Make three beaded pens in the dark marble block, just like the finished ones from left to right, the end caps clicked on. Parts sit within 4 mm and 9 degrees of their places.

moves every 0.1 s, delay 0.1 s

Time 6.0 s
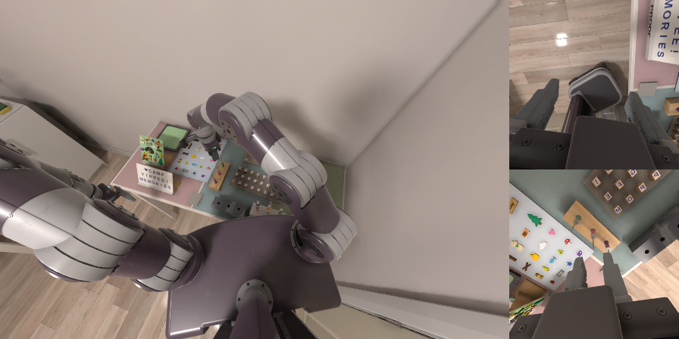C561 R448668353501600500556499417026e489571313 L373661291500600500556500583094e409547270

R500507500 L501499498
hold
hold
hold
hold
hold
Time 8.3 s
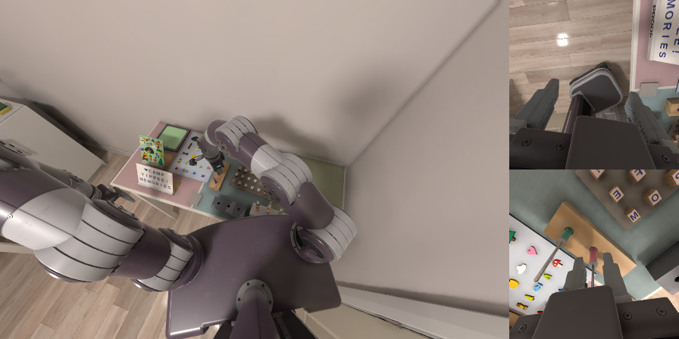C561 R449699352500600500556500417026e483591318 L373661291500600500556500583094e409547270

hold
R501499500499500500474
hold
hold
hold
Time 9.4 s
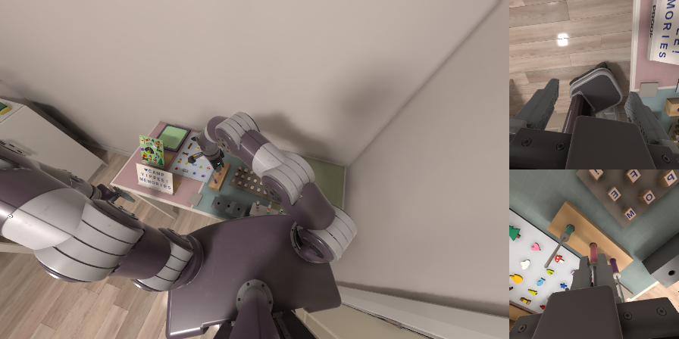C561 R449691352500600500556500417011e485585317 L373661291500600500556500583094e409547270

R502442491
R503447479
R504454467
R505467455
R505480447
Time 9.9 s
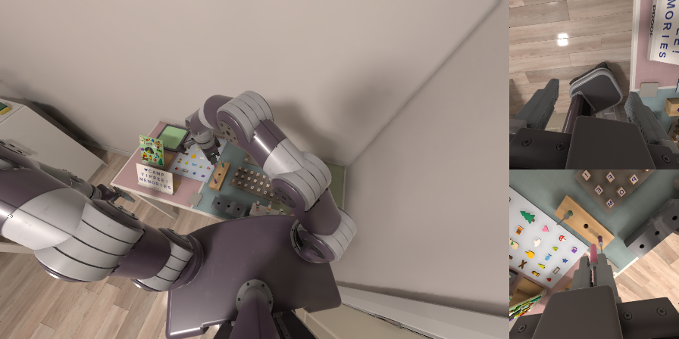C561 R449662342500600500556501417011e492561304 L373661291500600500556500583094e408547270

R506494443
R506507444
R505524452
R504538462
R503544477
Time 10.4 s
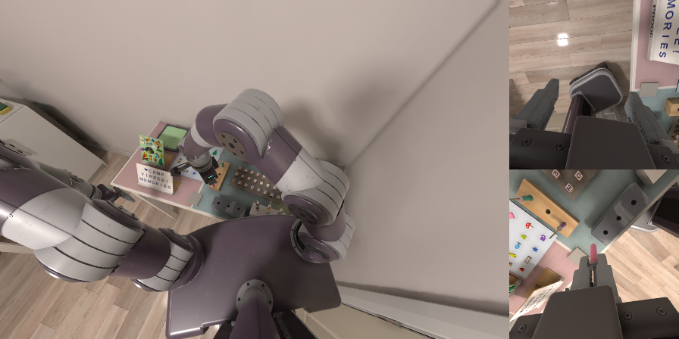C561 R451663318500600500556500417011e492555293 L373661291500600500556500583094e408547271

R502541489
R501530496500500501500
R501519499
R501508499
R502502499
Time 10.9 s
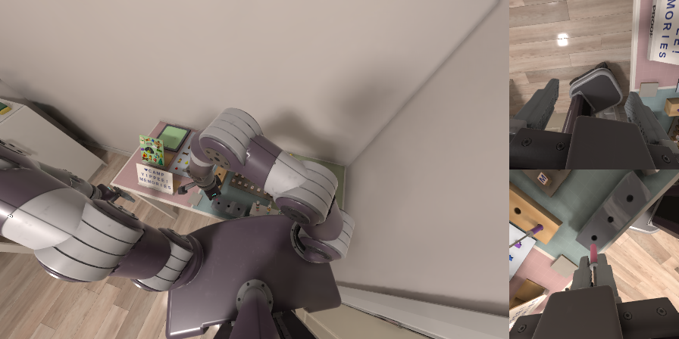C561 R452682312500600500556500417011e484565295 L373661291500600500556500583094e409547270

hold
hold
R501506499
R501512498
R501517498
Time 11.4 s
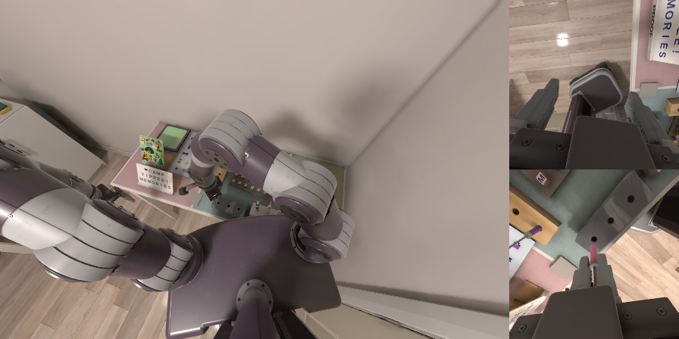C561 R452683312500600500556500417011e484566295 L373661291500600500556500583094e408547271

R501519498
R501523499
R501525500
R501522500
R501517500
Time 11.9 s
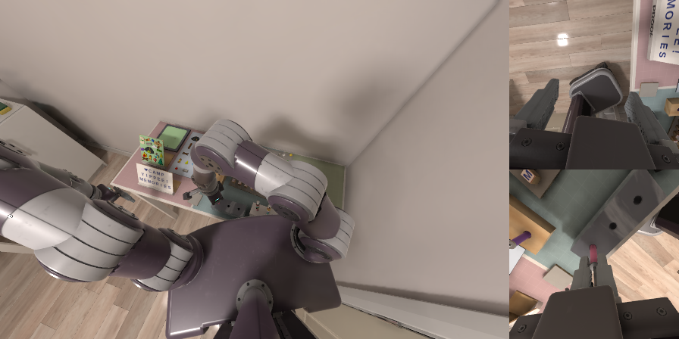C561 R452695312501600500556500417011e479576298 L373661291500600500556500583094e409547271

R501509499
R501502499500500501515
R501499499
hold
hold
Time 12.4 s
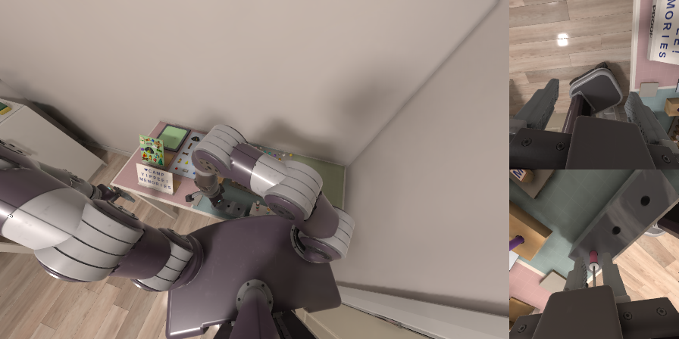C561 R452699312500600500556500417026e478578298 L373661291500600500556500583094e409547271

R501498500
R501491500
R501482499
R501467499
R501455499
R501448500
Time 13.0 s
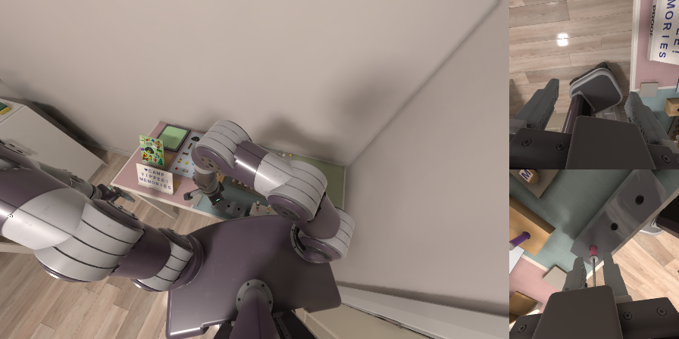C561 R452689312499600500556500417026e483568295 L373661291500600500556500583094e409547270

R501449503
R501465519500500499500
R501484538
R502496550
R502499554
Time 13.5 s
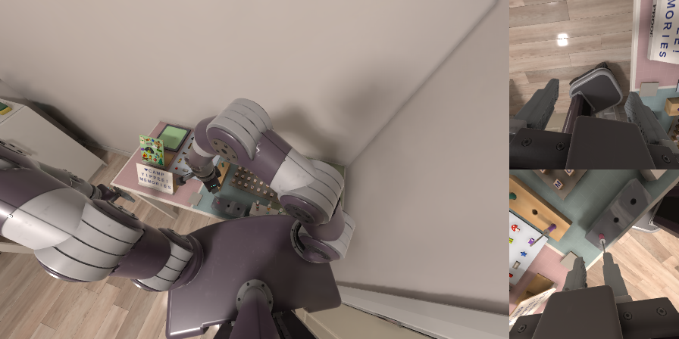C561 R452672320500600500556500417026e489560297 L373661291500600500556500583094e408547271

R502499554
R502499553
R502499553
R502499552
R502500546
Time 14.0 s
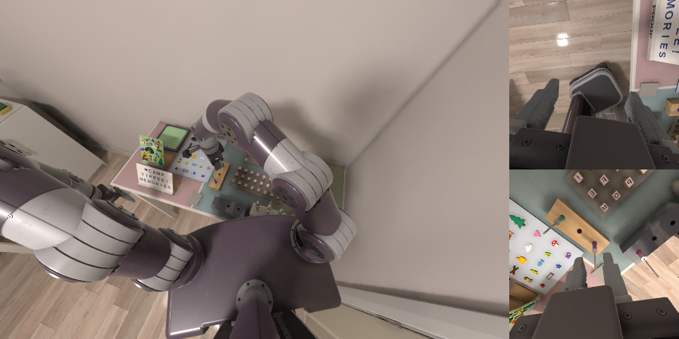C561 R452672347500600499556499417026e490569311 L373661291500600500556500583094e408547270

R501500538501501500500
R501503524
R501505512
R501504504
hold
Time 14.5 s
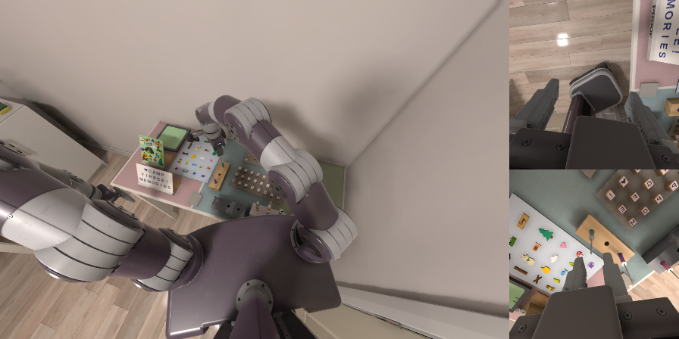C561 R452673363500600499556499417026e491579319 L373661291500600500556500583094e409547270

hold
R501509499
R501521500
R501536500
R500544500501499500500
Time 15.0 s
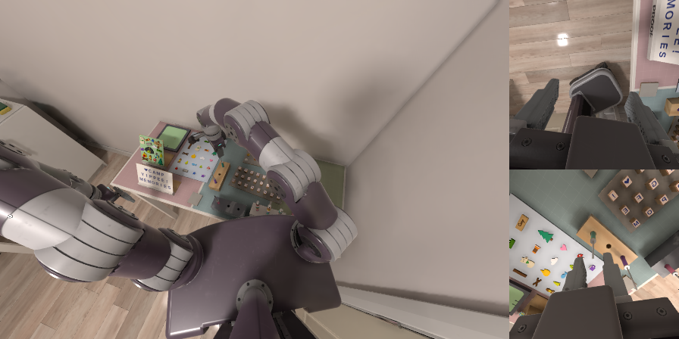C561 R452679364500600499556500417026e489585321 L373661291500600500556500583094e408547270

R501542499
R501534499
R501524499
R501516499
R501507499
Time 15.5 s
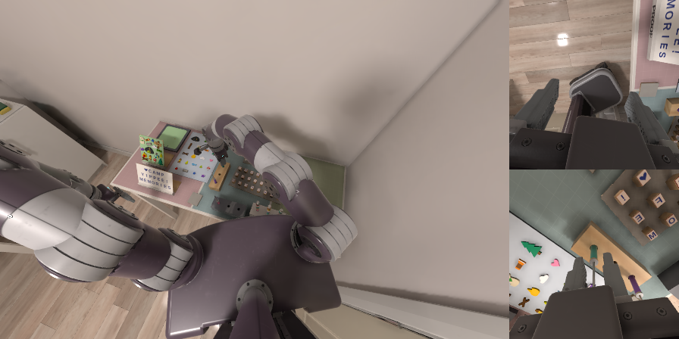C561 R452698364500600500556500417026e487597323 L373661291500600500556500583094e409547270

hold
hold
hold
R501499499500500500474
hold
hold
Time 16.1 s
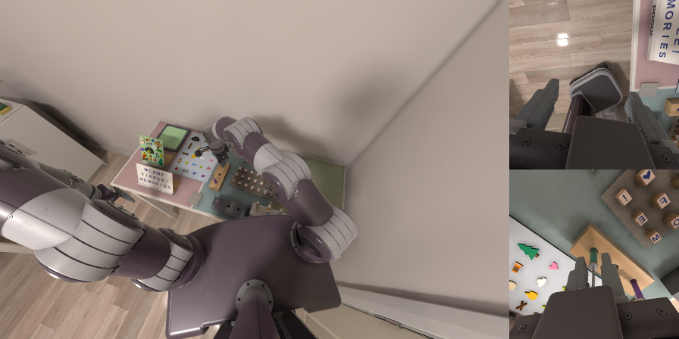C561 R452699364500600500556500417011e487597323 L373661291500600500556500583094e409547270

hold
R501498500
R501490500
R501478499
R501462498
R502450496
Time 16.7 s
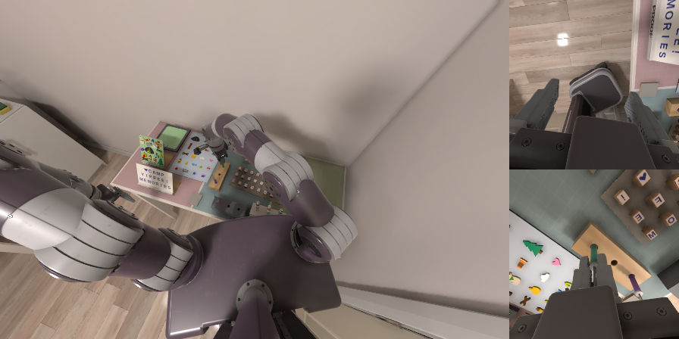C561 R452693364500600500556500417011e488594323 L373661291500600500556500583094e409547270

R503443491
R505443484
R507448474
R509456463
R511468453
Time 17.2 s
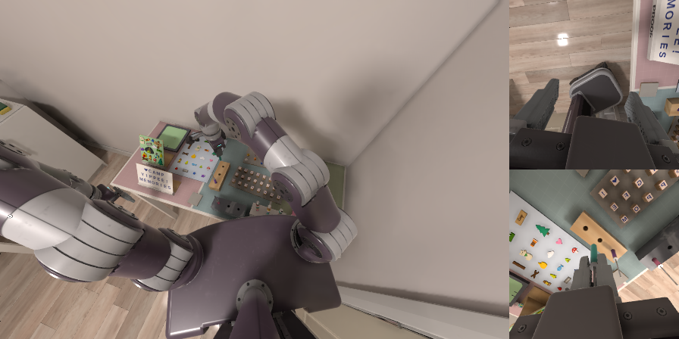C561 R454666356500600501556501417011e492572315 L373661291500600500556500583094e408547270

R513478447
R514488443
R514496441
R514506442e504481474 Le501500500
R513515445
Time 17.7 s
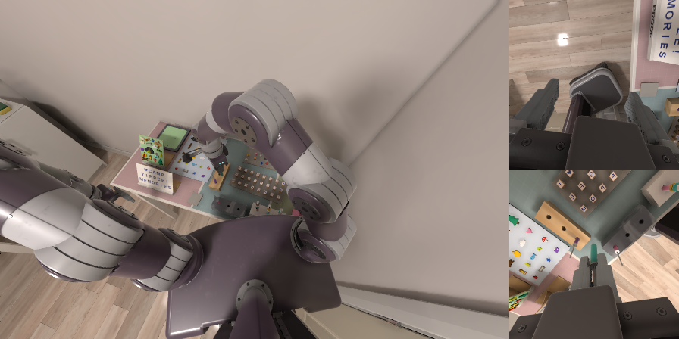C561 R461660326500600501556501417011e498552296 L373661291500600500556500583094e408547271

R511528452
R510539461499500501500
R507543474
R504541485499500501500
R502531493
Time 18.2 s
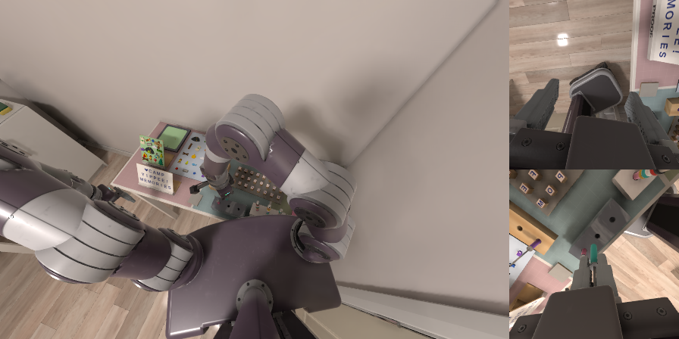C561 R464678310500600500556500417011e491559294 L373662291500600500556500583094e409547271

R502519497
R502508498
hold
hold
R501499500
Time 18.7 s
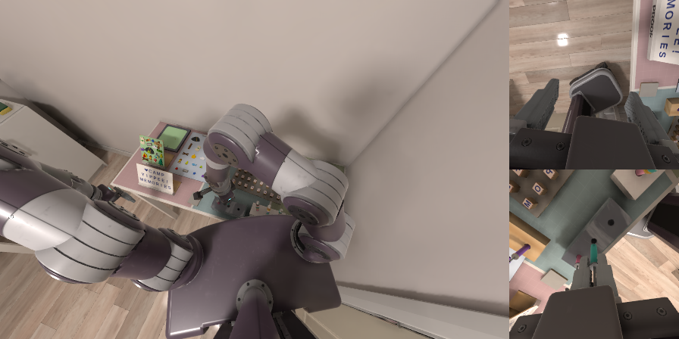C561 R465684309500600500556500417011e489562295 L373662291500600500556500583094e409547271

hold
hold
hold
R500500500
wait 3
R501504498
R500511497
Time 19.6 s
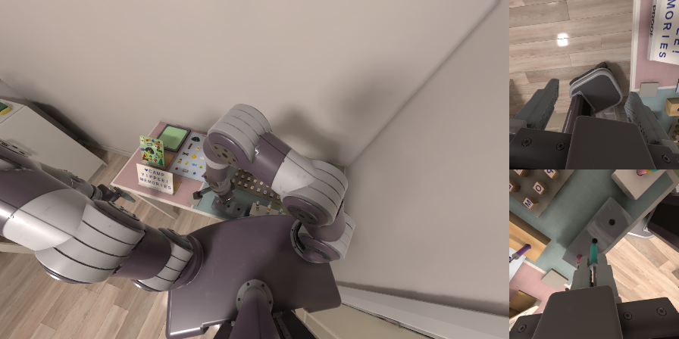C561 R465684309500600500556500417011e488563295 L373662291500600500556500583094e409547271

R500516497
R500518498
R501521499
R502524500
R502521500
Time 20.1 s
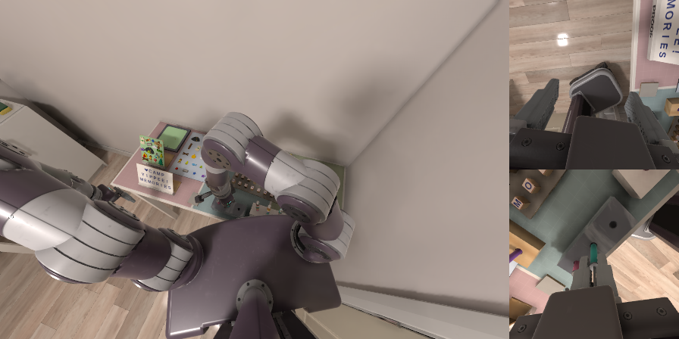C561 R464692308500600500556500417011e484569297 L373662291500600500556500583094e409547271

R501514500
R501507499
R502503499500500500515
hold
R501499499
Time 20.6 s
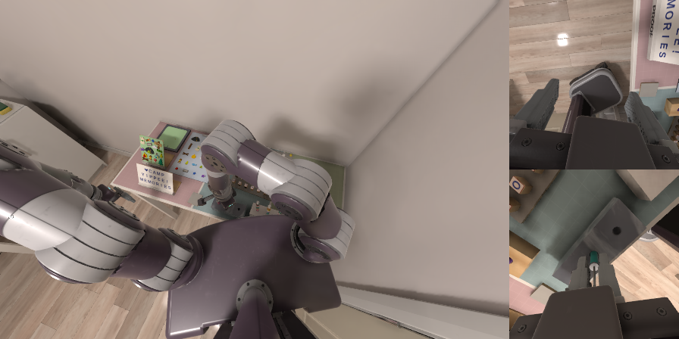C561 R465699308500600500556500417026e482575299 L373662291500600500556500583094e409547271

hold
R500497500
R501491500
R501483500
R501469499
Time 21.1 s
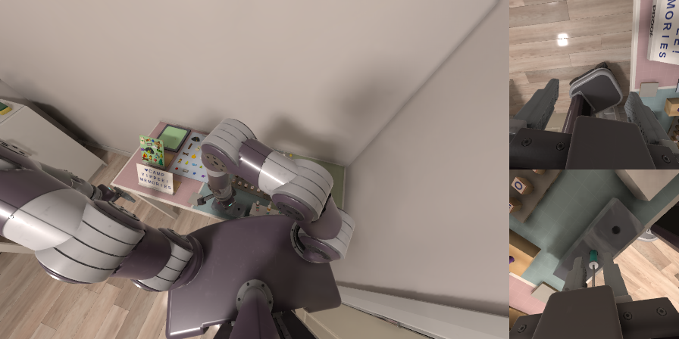C561 R465697308500600500556500417026e483574298 L373662291500600500556500583094e409547270

R501456499
R500448500
R499448504
R492458516
R484470529
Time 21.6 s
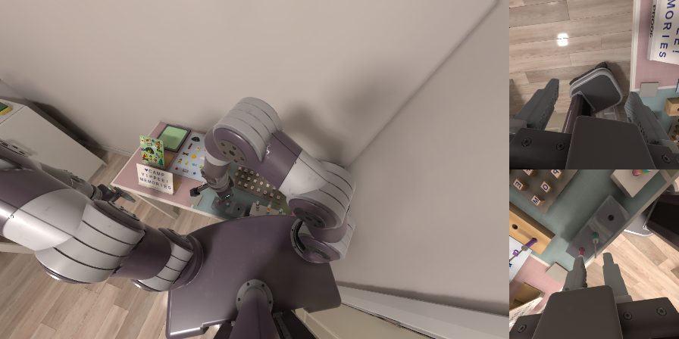C561 R464674310499600500556501417026e492557293 L373662291500600500556500583094e408547271

R477484539
R474494544
R473499545
R475501543
R479506536501500500500
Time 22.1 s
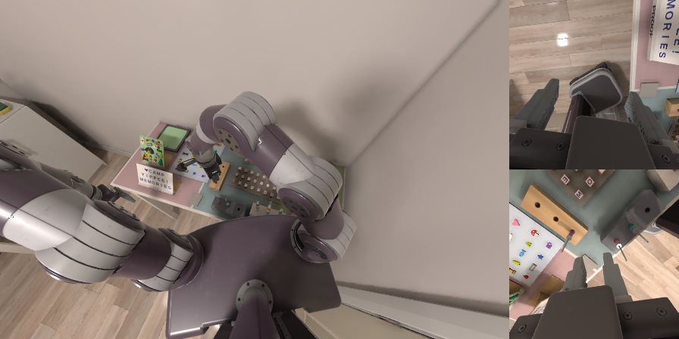C561 R450669332500600499556499417026e489563302 L373662291500600500556500583094e409547270

R485511527
R491512515
R497511506
hold
R501502499
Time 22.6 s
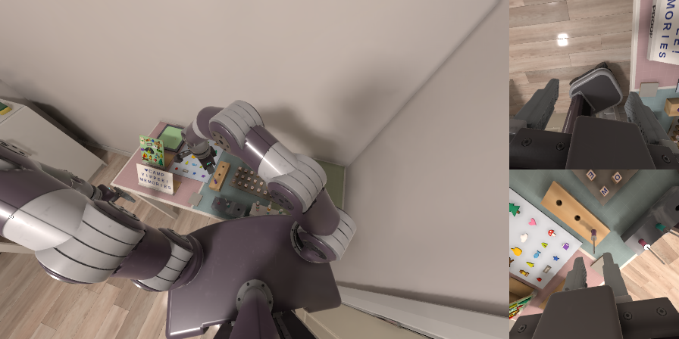C561 R445674340500600500556499417026e486571307 L373662291500600500556500583094e409547270

hold
hold
R501509500
R502521500
R502536499
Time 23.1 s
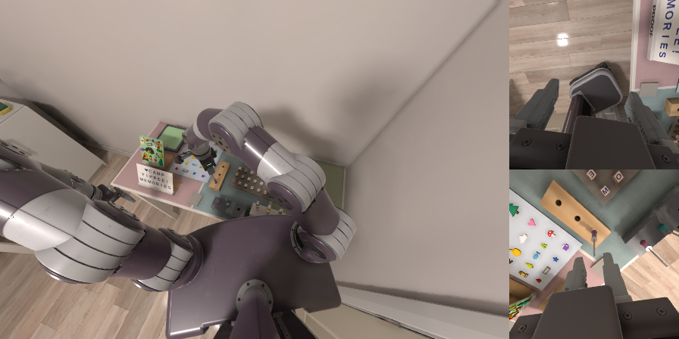C561 R445677340500600500556500417026e485572308 L373662291500600500556500583094e409547270

R501544499
R501543498
R501534499
R502523499
R502515499
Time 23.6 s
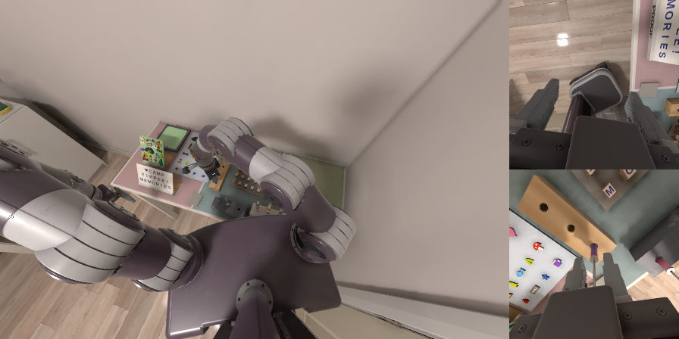C561 R445697340500600500556500417026e481587312 L373662291500600500556500583094e409547270

R501508499
hold
hold
R501498499500500500474
hold
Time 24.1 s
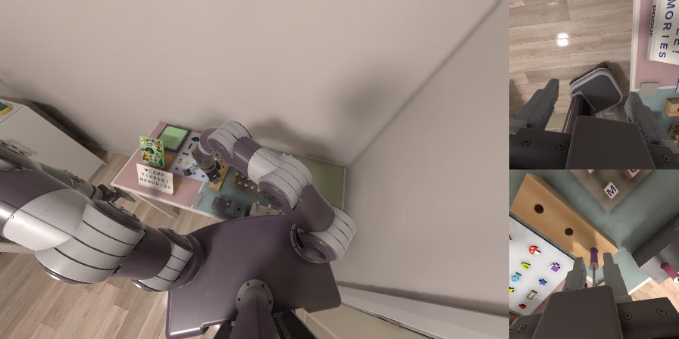C561 R445699340500600500556500417022e480589312 L373662291500600500556500583094e409547270

hold
hold
R501498499
R501491500
R501481500
R501465499
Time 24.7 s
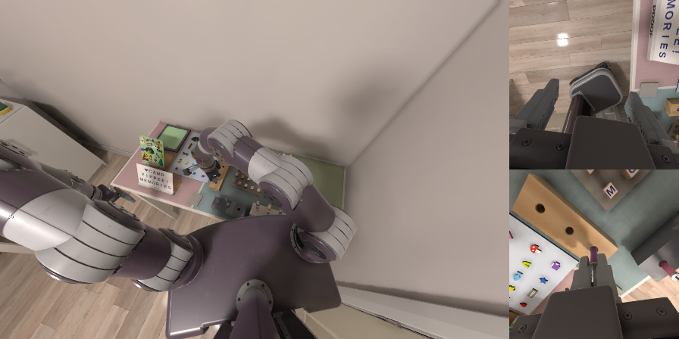C561 R445696340500600500556500417011e481586311 L373662291500600500556500583094e409547270

R502453498
R504446496
R507445493
R513448486
R520454478
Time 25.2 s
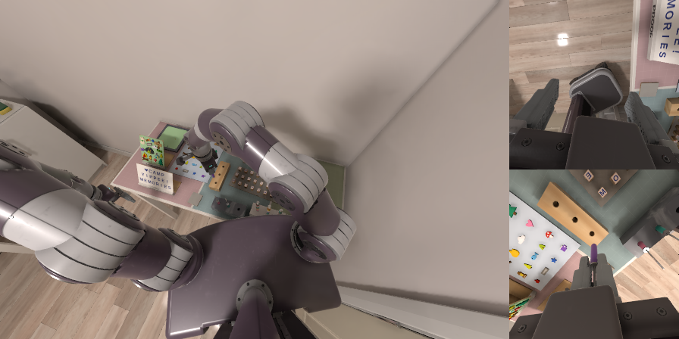C561 R447670337500600500556501417011e488566305 L373662291500600500556500583094e409547270

R528464470
R533475464
R536486460
R538495458
R537507459
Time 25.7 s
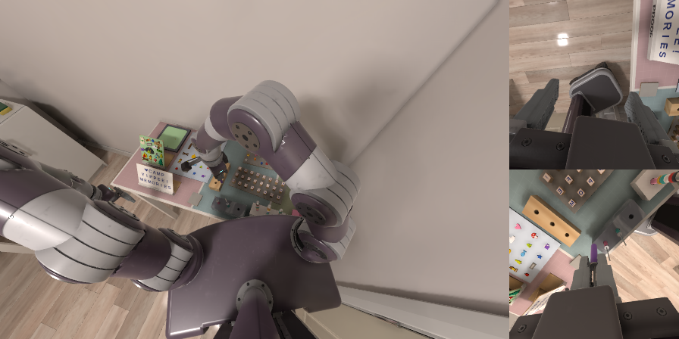C561 R463659320500600501556501417011e501550292 L373662291500600500556500583094e408547271

R535518462
R529531468
R522540476e485514507 Le501500500
R513542486
R506537494
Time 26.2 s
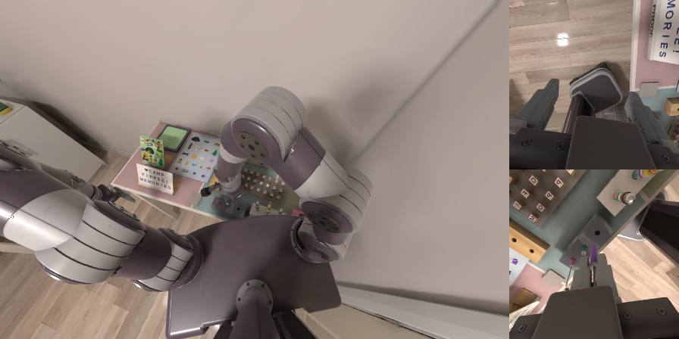C561 R476676306501600500556500417011e497554292 L373662291500600500556500583094e408548271

R502527498500500501500
R502516499
R502506499
R501501499
hold
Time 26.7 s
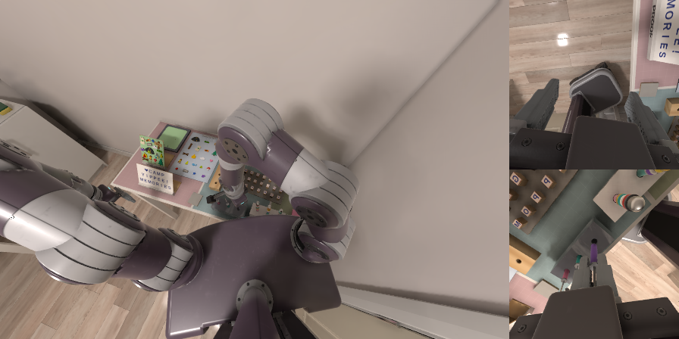C561 R477684305500600500556500417011e493560295 L373662291500600500556500583094e409548270

hold
R500505499
R499511498
R499516498
R500518499
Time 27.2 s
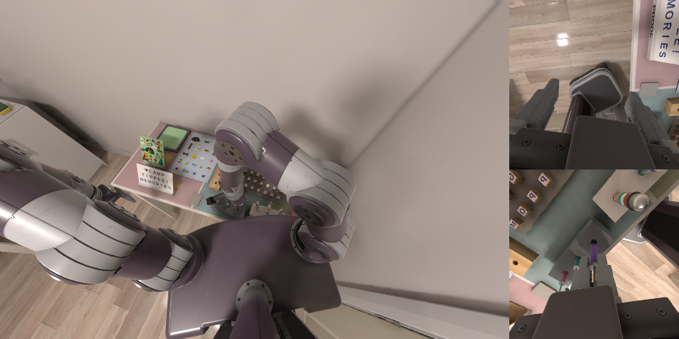C561 R476688305500600500556500417011e491563296 L373662291500600500556500583094e409548270

R502522499
R502524500
R502521500
R501515499
R502508499
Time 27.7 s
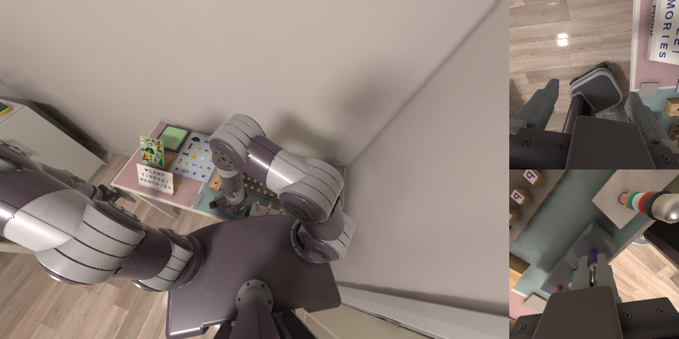C561 R476699305500600500556500417011e486573299 L373662291500600500556500583094e409548270

R502503499500500500515
hold
hold
hold
R500498500
R501491499
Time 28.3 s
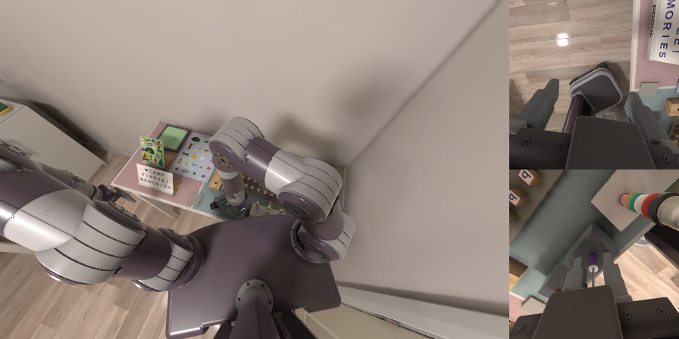C561 R477700305500600500556500417026e486573299 L373662291500600500556500583094e409548270

R501481499
R501466500
R500453501
R501447501
R503449506500501500495
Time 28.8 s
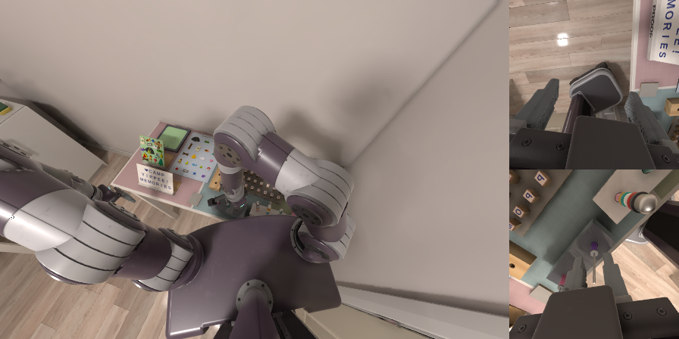C561 R476687305500600500556500417026e492562295 L373662291500600500556500583094e409548270

R505466524
R507486543500501499500
R507497555500502499500
R508500558500502499500
R508500557500502499500
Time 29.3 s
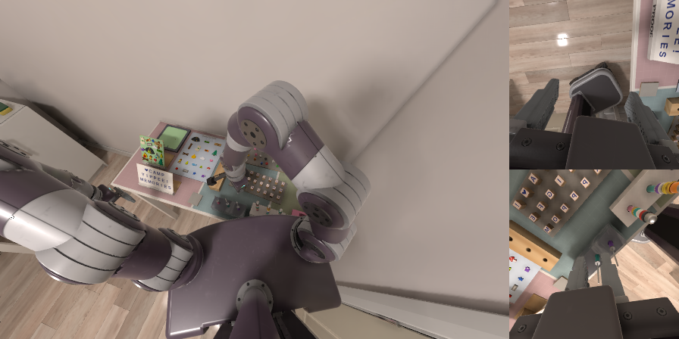C561 R478673323499600500554500416021e503555301 L373662291500600500556500583094e409548270

R509499555501502499500
R509499555501502500500
R509500556501502500500
R508502556501502500500
R508504556
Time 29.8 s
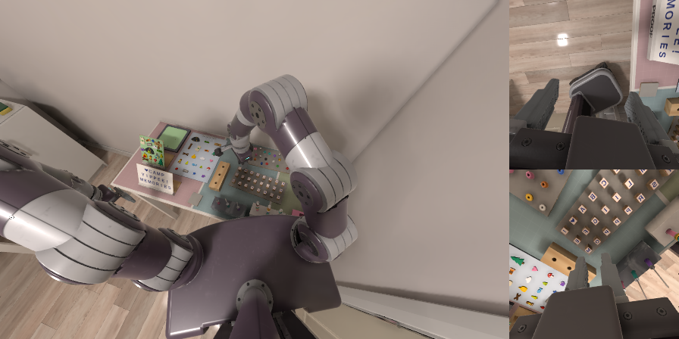C561 R482673351500600499551499414021e506563316 L373662291500600500556500583094e408548270

R508510554502502499500
R508517551
R508527546501502500500
R507536541
R506544532501501500500
